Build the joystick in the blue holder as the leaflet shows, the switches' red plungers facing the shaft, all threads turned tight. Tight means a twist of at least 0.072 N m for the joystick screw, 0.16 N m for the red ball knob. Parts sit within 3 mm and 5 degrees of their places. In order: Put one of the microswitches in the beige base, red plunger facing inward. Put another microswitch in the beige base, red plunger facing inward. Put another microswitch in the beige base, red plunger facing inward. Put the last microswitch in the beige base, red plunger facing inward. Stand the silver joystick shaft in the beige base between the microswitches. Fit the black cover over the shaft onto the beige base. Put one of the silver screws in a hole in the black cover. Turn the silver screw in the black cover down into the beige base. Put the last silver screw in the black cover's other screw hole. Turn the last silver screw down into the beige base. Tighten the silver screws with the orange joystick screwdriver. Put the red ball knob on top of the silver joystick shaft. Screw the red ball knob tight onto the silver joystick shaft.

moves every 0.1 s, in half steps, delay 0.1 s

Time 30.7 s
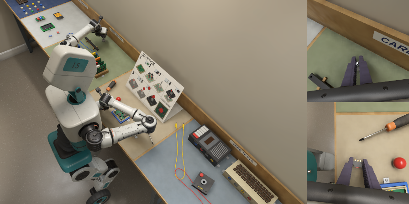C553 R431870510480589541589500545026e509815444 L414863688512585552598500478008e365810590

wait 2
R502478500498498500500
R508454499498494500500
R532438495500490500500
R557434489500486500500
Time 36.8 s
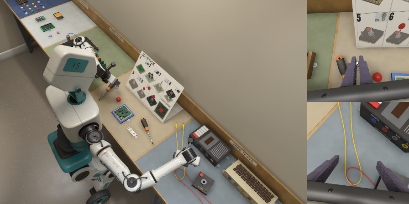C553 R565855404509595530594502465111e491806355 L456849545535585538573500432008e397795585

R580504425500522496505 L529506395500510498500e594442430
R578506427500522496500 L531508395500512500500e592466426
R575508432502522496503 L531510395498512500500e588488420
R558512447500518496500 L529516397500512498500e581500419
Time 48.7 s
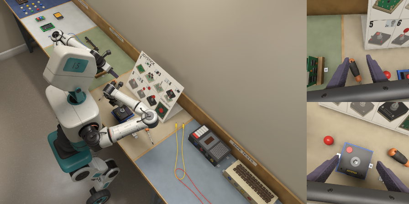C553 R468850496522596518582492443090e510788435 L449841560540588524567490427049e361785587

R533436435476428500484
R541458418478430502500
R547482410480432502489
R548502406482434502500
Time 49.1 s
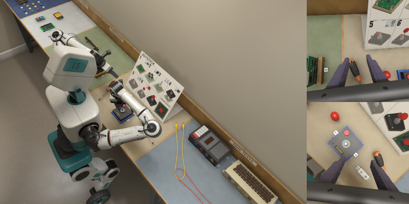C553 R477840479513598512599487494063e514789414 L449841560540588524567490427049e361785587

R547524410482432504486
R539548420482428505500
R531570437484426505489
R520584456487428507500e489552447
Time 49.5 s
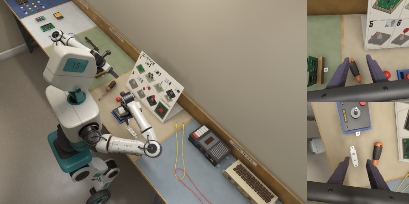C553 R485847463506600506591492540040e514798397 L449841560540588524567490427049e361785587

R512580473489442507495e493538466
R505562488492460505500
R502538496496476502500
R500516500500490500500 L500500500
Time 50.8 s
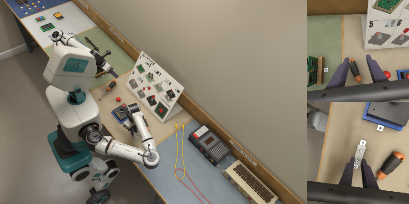C553 R486867458500600500568500573017e512810388 L449841560540588524567490427049e361785586

hold
R500500500500500500482
hold
hold
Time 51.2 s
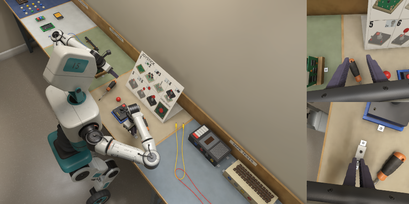C553 R486867458500600500568500573007e512810388 L449841560540588524567490427049e361785586

hold
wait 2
R500488500
R500474502500496500500
R497460506500480500500
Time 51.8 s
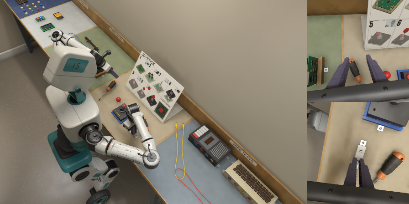C553 R486866458500600500568500573007e512810388 L449841560540588524567490427049e361785587

R489452513500460500500
R473452532498440498500
R456458554498428498500e519466587
R444474571500424500500e513458601
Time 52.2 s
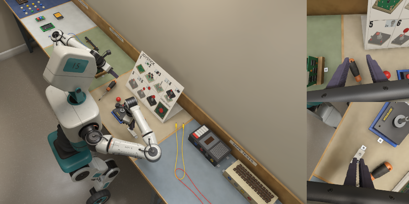C553 R482856463501600500539500592007e514806395 L449841560540588525567490427049e361785587

R438490577500426502500e505474610
R436502578500428502500
R442510571502434500500
R460518550502450500500
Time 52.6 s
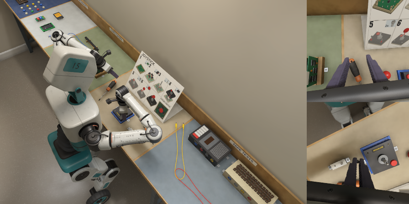C553 R467854481501600499478501598007e515801425 L449841560540588525567490427049e361785586

R478520526502466502500
R491514511502484502500
hold
hold
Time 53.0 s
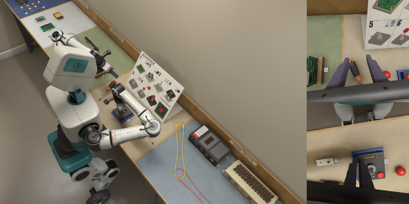C553 R464857485500600500463500593007e514803430 L449841560540588525567490427049e361785586

R500500500500500500500
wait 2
R502510498
R502518498
R500518498
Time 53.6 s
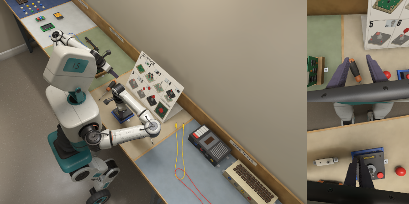C553 R464858485500600500463500593007e514803430 L449841560540588524567490427049e361785586

R500512500
R500508500
hold
hold
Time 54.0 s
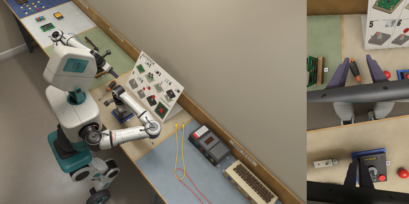C553 R464861485500600500463500593007e514805429 L449841560540588524567490427049e361785586

hold
R500502500
R500506500500508500500
R500506500500544500500
R500502500500582500500
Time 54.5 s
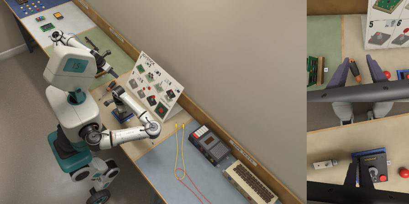C553 R464862485500600500477500597007e514805429 L449841560540588524567490427049e361785586

R500500500500602500500
R500500500500606500500
R500500500500606500500e502486496
R500500500500604500500
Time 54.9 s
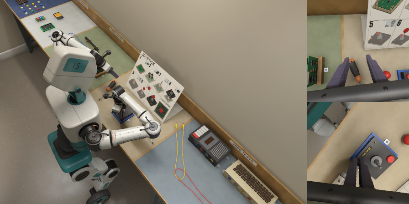C553 R464862485500600500543500590007e514804429 L449841560540588524567490427049e361785586

R500502500500604500500
R500502500500606500500
R500502500500606502500
R500502500500606502500
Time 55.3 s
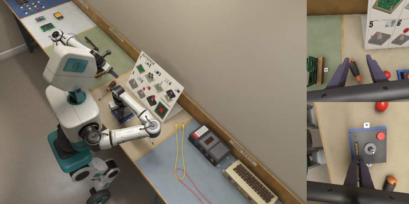C553 R465862485500600500597500524007e514801429 L449841560540588524567490427049e361785587

R500502500500606500500e498484500
R500502500500606500500
R500502500500606500500
R500502500500606502500
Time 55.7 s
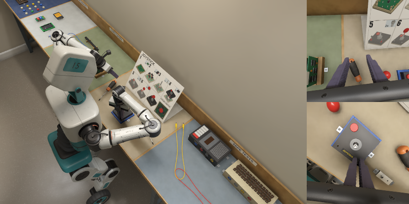C553 R465862485500600500585500447007e514798428 L449841560540588524567490427049e361785587

R500502500500604502500
R500502500500604500500
R500502500498606500500e498484500
R500502500500606500500
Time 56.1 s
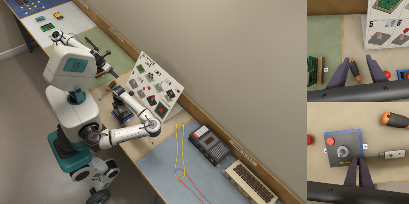C553 R465862485500600500531500405007e514797428 L449841560540588524567490427049e361785587

R500502500500606500500
R500502500500600500510
R500502500500566500506
R500502500500530500500
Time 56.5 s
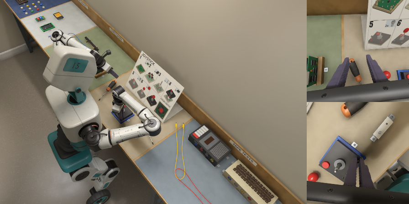C553 R465862485500600500456500410007e513794427 L449841560540588524567490427049e361785587

R500502500500510500500
R500500502500496500500
R500500500500454500500
R500500500500414500500
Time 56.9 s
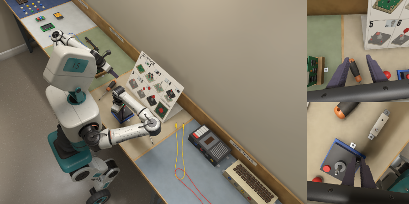C553 R465862485500600500457500410013e513794428 L449841560540588524567490427049e361785587

R500500500500396500500
R500500500500392500500
R500500500500392500500
R500500500500392500500e500506502
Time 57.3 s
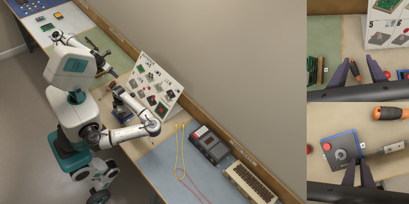C553 R465862485500600500542500409013e514797428 L449841560540588524567490427049e361785587

R500500500500392500500
R500500500500392500500
R500500500502392500500
R500500500502392500500
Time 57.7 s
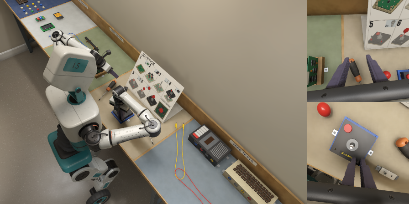C553 R465862485500600499591500459013e514799429 L449841560540588524567490427049e361785587

R500500500500392500500
R500500500500392500500
R500500500500392500500
R500500500500392500500
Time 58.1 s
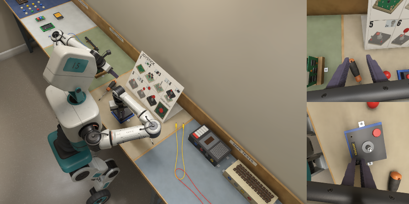C553 R465862485500600500593500538013e514802429 L449841560540588524567490427049e361785587

R500500500500392500500
R500500500500392500500e500502500
R500500500500392500500
R500500500500392500500
